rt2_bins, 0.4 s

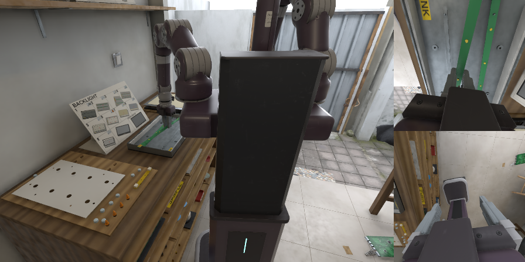R 334 -103 267, 0 0 -100, 0 -100 0, 94. L 410 373 78, -1 0 -100, 42 91 0, 17. Base. Camera -628 131 637, 87 6 -50, 6 -100 -1

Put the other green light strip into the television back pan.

0 128 128 128 128 128 128 0 168 94 120 129 130 160 255 128 128 128
